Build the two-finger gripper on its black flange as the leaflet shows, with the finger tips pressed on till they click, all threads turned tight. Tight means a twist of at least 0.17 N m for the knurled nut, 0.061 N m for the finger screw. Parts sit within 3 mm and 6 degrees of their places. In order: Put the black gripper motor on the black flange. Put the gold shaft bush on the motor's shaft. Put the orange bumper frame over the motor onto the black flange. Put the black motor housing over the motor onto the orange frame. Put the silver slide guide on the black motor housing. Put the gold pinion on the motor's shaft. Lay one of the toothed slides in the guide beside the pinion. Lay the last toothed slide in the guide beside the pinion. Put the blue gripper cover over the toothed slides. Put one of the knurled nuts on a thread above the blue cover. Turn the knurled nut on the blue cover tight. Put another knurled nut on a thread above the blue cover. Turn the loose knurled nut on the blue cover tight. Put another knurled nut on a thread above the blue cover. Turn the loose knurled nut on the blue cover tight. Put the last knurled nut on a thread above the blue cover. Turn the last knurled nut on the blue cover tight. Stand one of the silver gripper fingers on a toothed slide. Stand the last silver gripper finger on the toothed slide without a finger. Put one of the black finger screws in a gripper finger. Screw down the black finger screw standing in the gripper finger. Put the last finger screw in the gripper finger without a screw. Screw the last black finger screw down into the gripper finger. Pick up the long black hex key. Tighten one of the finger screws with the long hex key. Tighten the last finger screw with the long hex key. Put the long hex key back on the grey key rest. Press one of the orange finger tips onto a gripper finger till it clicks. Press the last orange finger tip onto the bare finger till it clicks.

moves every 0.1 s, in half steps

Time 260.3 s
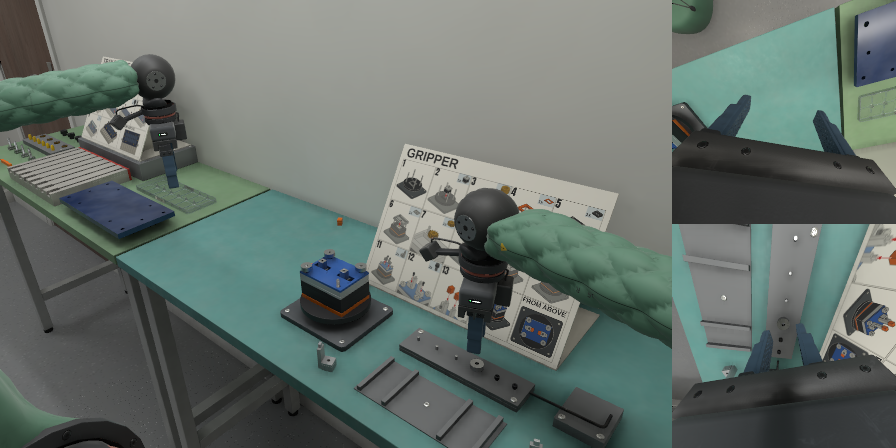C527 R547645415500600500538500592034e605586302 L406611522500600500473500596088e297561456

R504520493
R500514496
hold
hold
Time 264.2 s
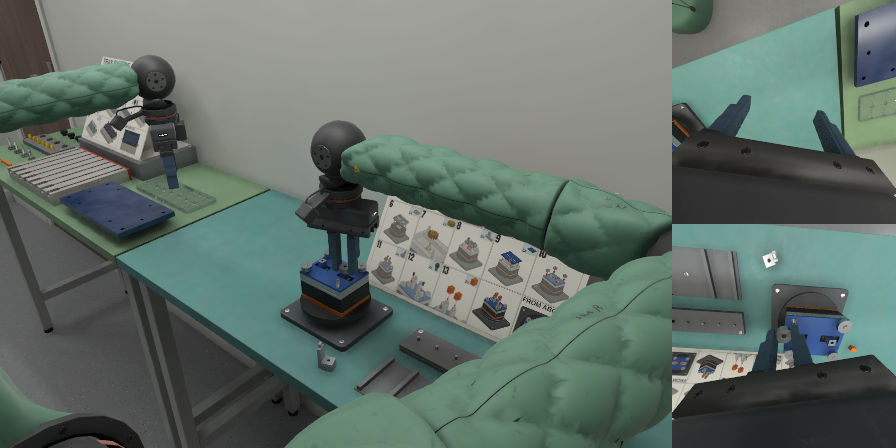C527 R496626446500600500410500543019e585578355 L406611522500600500473500596088e297562456

R477492513500482500500
R489500503502492501500
R498500499502496501500
hold
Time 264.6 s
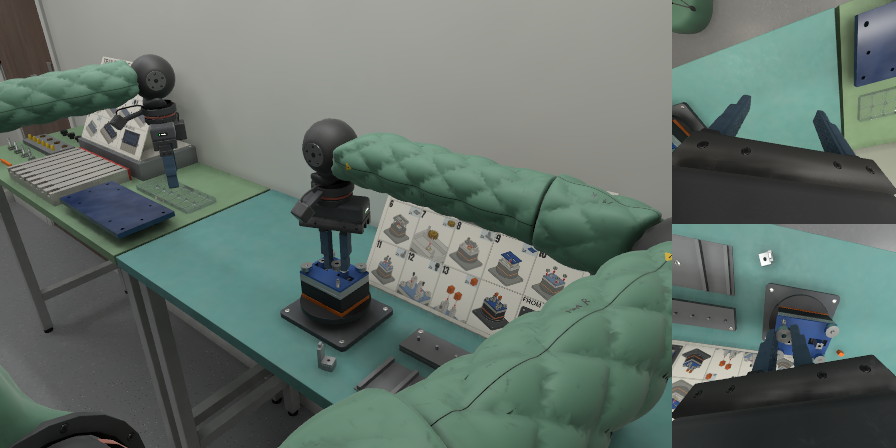C527 R493626448500600500407500537019e583578358 L406611522500600500473500596088e297562456

hold
hold
hold
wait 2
R500508496
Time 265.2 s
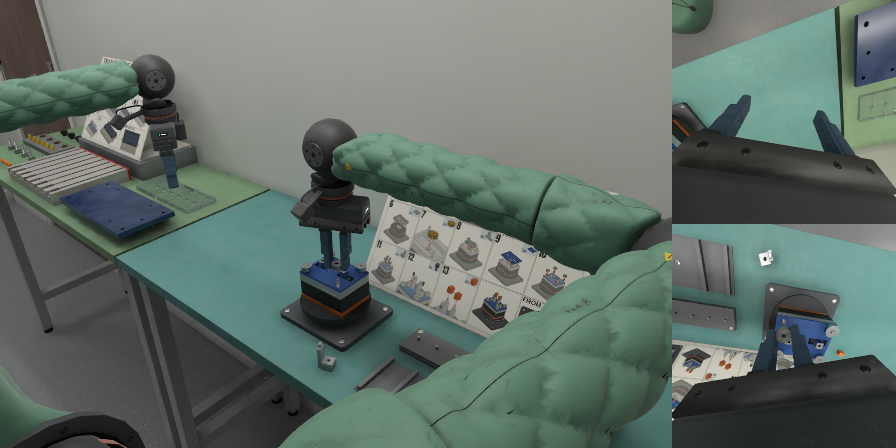C527 R493626448500600500407500537019e583578358 L406611522500600500473500596088e297562456

R500516496
R501518498
R501514498
R501510498
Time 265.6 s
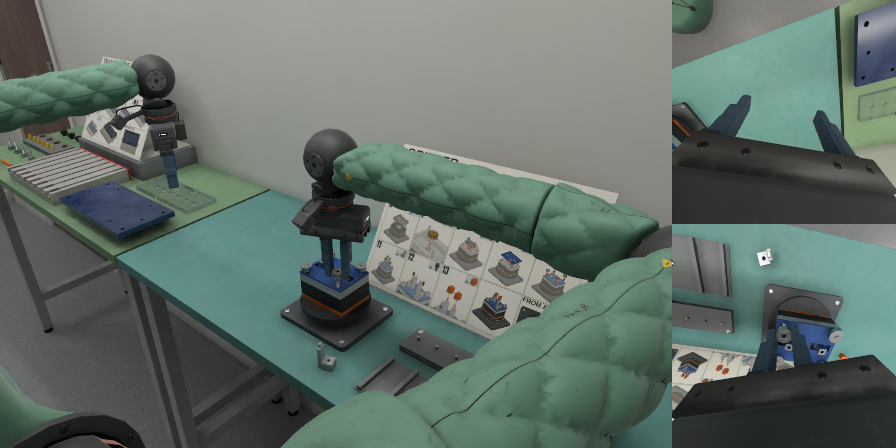C527 R493630448500600500407500537019e583580358 L406611522500600500473500596088e297562456

R501506498
R499504497
R500504496
hold
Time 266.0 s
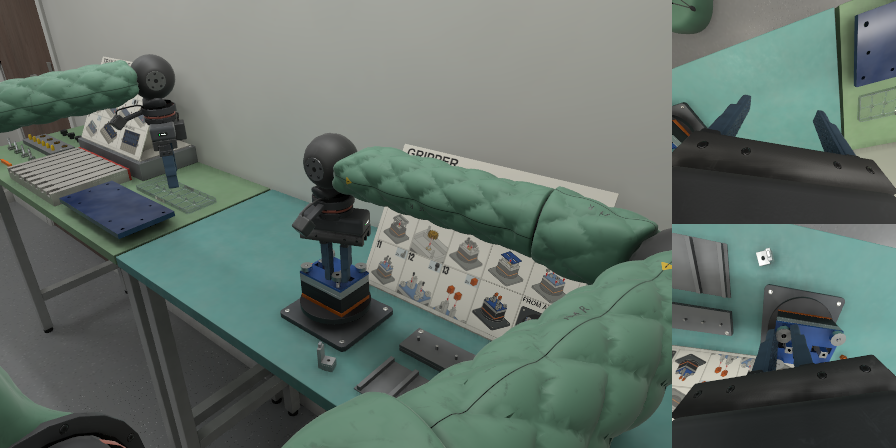C527 R493632447500600500407500537019e583581358 L406611522500600500473500596088e297562456

hold
hold
R499500497
R499504497
R501508498
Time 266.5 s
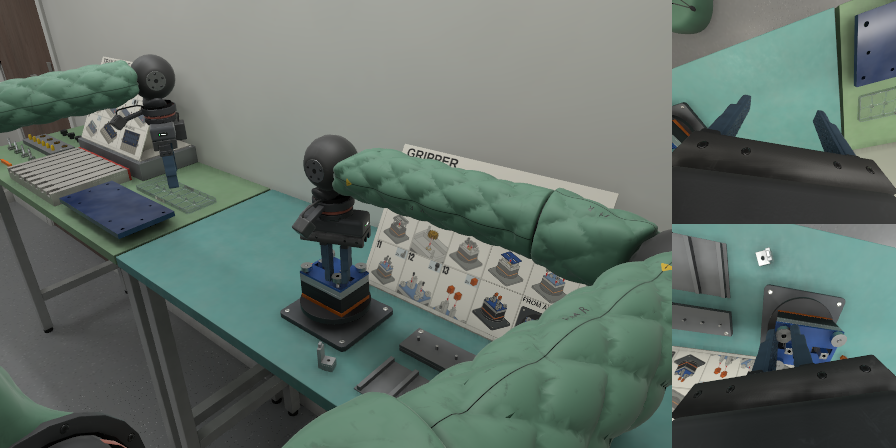C527 R493633448500600500407500537019e583582358 L406611522500600500473500596088e297562456

R501508498
hold
hold
hold
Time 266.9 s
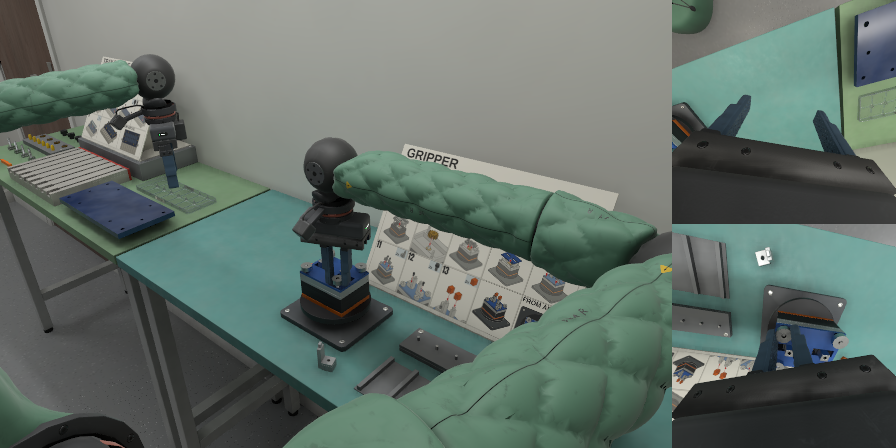C527 R493634447500600500407500537019e582582358 L406611522500600500473500596088e297562456

R501500498500538500500
R501500498500576500500e492504510
R501500498500596500500
R501500498500604500500
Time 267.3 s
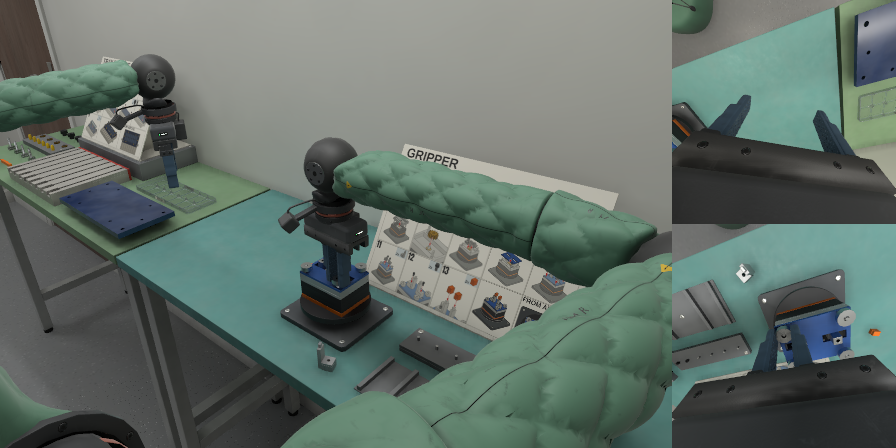C527 R493634447500600500432500574019e582582358 L406611522500600500473500596088e297561456

R501500498500610500500
R501500498500610500500
R501500498500610500500
R501500498500608500500e497504505
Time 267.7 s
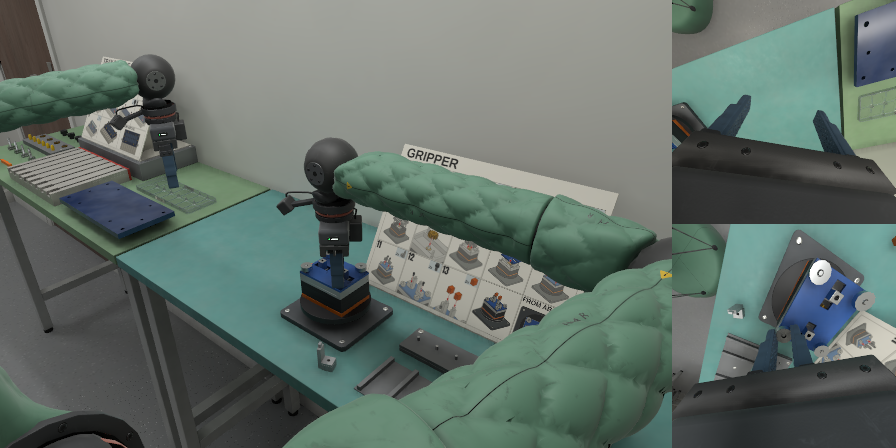C527 R493634447500600500517500599019e582584358 L406611522500600500473500596088e297561456

R501500498500612500500
R501500498501610498500
R501500498501608498500
R501500498500610500500
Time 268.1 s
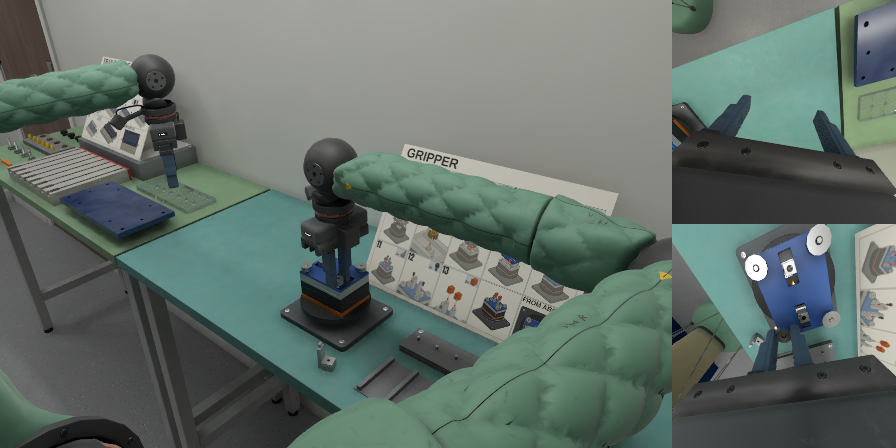C527 R493634447500600500583500555019e582584358 L406611522500600500473500596088e297562456

R501500498502608501500
R501500498503610499500
R501500498500610500500
R501500498500610500500
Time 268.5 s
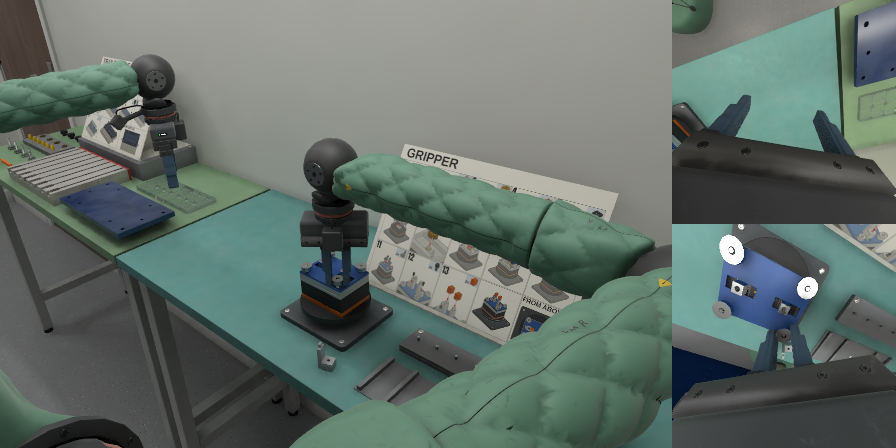C527 R493634447500600500597500477019e582586358 L406611522500600500473500596088e297562456

R501498498500610500500e492506510
R501498498500608500500
R501498498501610498500
R501498498501608498500
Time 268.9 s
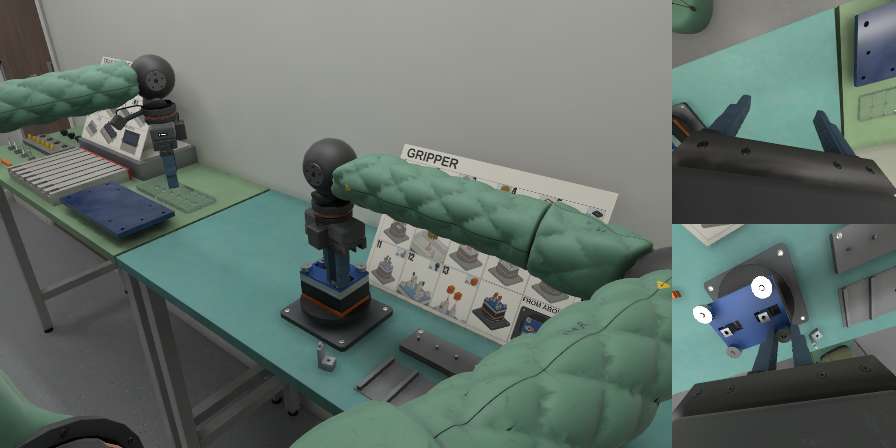C527 R493634447500600500560500420019e582587358 L406611522500600500473500596088e297562456

R501498498502610501500
R501498498502610501500
R501498498500604500500
R501498498500586500500e492504510
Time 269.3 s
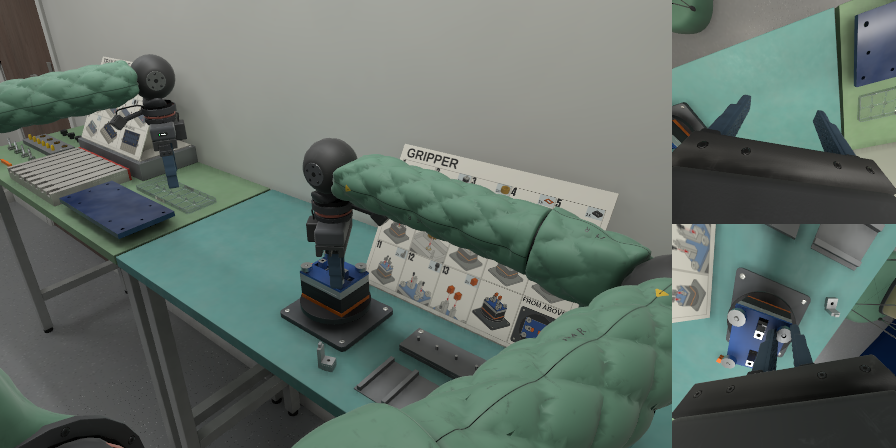C527 R493634447500600500476500403019e582590358 L406611522500600500473500596088e297562456

R501498498500560500500
R501498498500532500500
hold
hold
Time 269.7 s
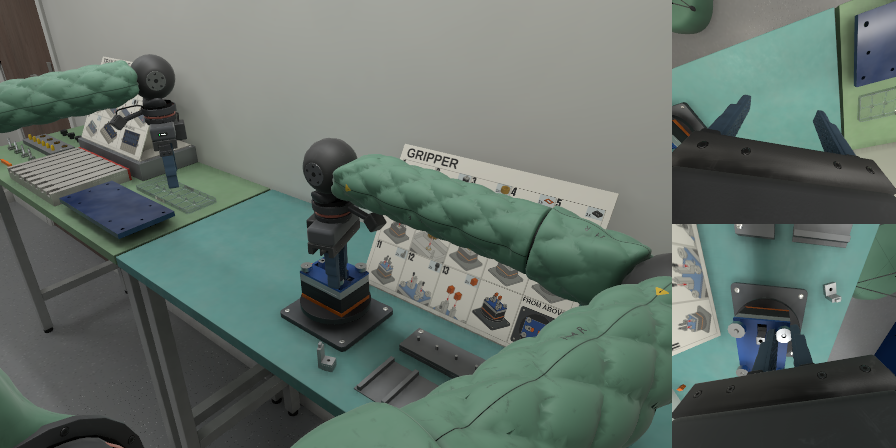C527 R493634447500600500456500410019e582589358 L406611522500600500473500596088e297562456

R501498498500500500510
R501498498500500500505
hold
hold
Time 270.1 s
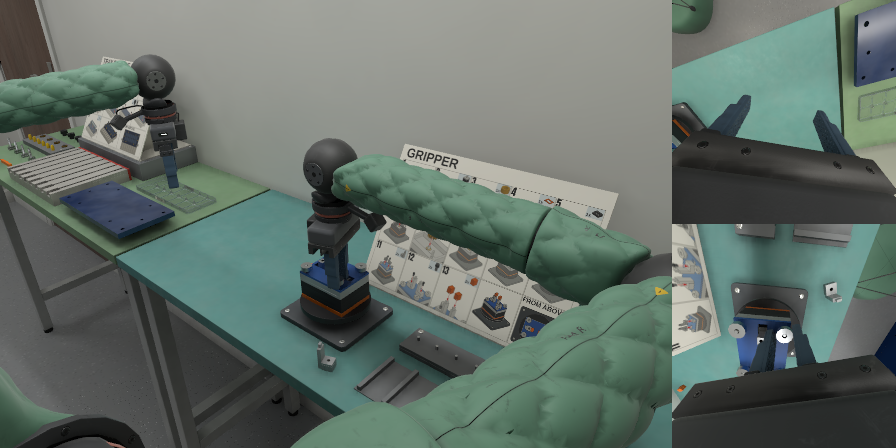C527 R493634448500600500456500410024e582589358 L406611522500600500473500596088e297562456

R500496496500494500500
R500492496501462498500
R502490496501428498500
R501488498500404500500
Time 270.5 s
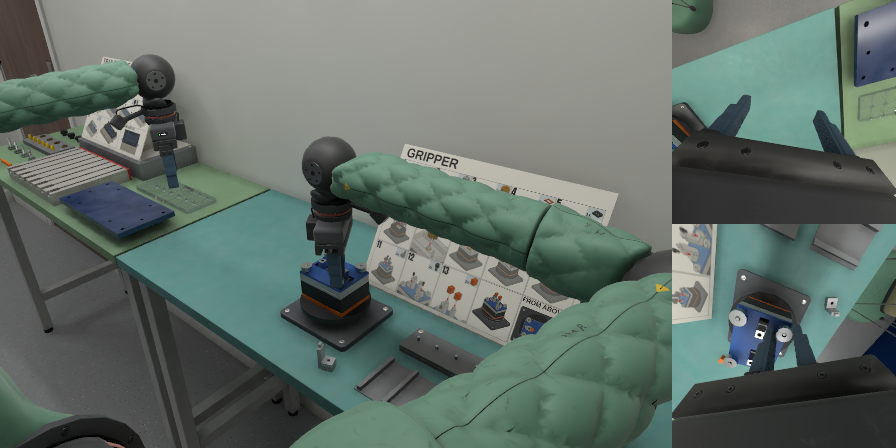C527 R493633447501600500491500400024e582588358 L406611522500600500473500596088e297562456

R501488498499394502500
R501492498500390500500
R500496496500388500500
R500498496500390500500
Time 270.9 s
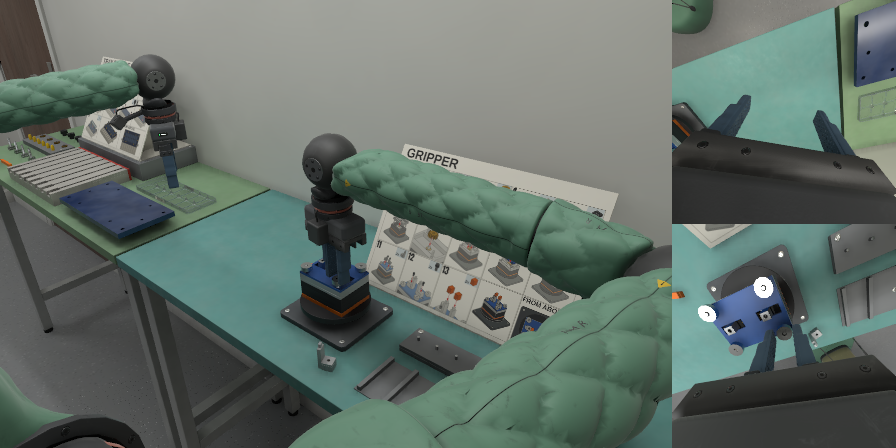C527 R493632447500600500566500425024e582587358 L406611522500600500473500596088e297562456

R501498498500390500500
R501498498500386500500e497496505
R500496496500392500500
R500496496500390500500
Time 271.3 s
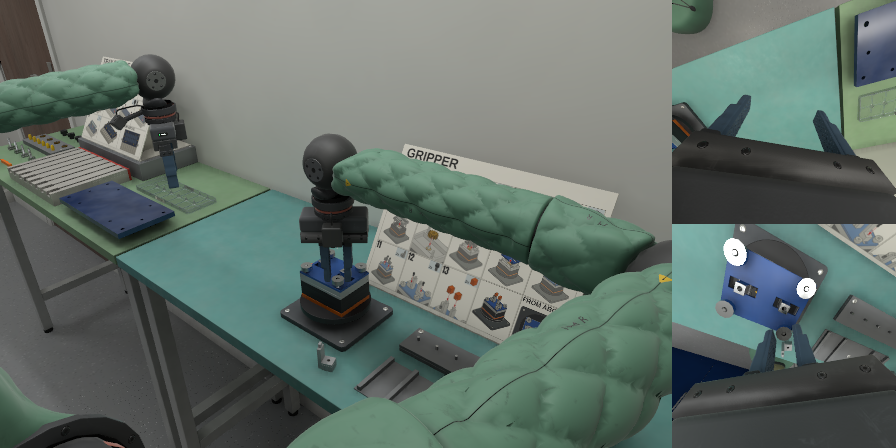C527 R493632447500600500600500499024e582585358 L406611522500600500473500596088e297562456

R499496497500388500500
R501496498500390500500
R501496498500390500500
R501498498500390500500e497496505
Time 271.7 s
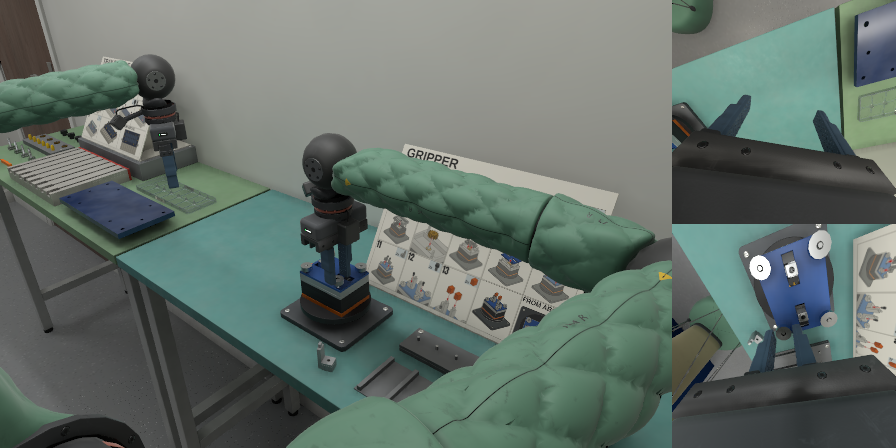C527 R493632448500600500568500573024e582584358 L406611522500600500473500596088e297562456

R499498497500390500500
R500496496500390500500
R500498496499388502500
R502498496499388502500
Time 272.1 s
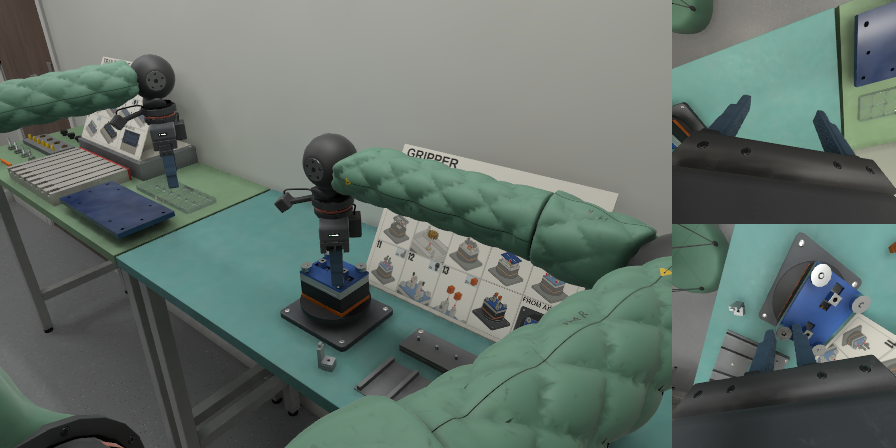C527 R493632447500600500492500600024e582583358 L406611522500600500473500596088e297562456

R501498498500390500500
R501496498500390500500
R499498497500390500500e496494507
R502500496500388500500 Le514498508
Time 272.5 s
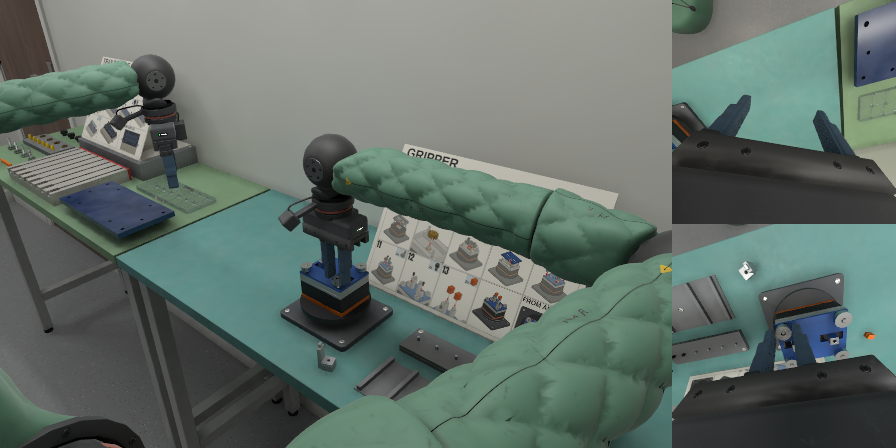C527 R493633448500600500421500561024e582582358 L406611522500600500473500596088e297562456

R502504496500388500500
R501506498500390500500
R499508497500394500500
R499502497500416500500
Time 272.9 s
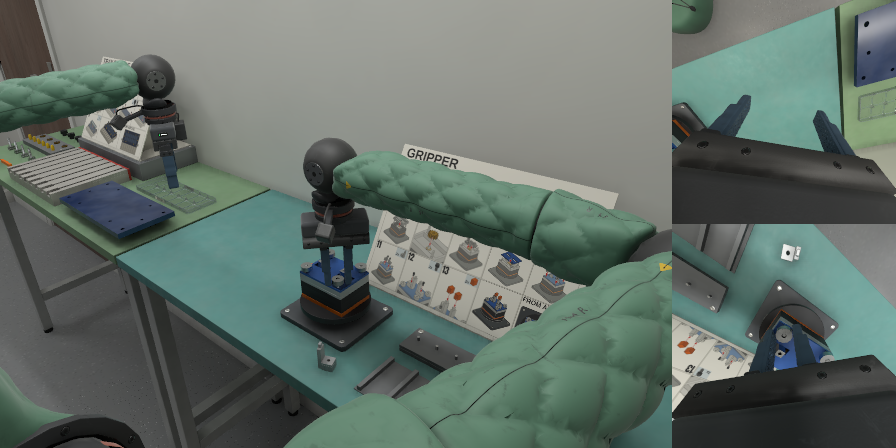C527 R493634448500600500400500494024e582582358 L406611522500600500473500596088e297561456

R500498496500442500476
R502496496500468500500
hold
hold
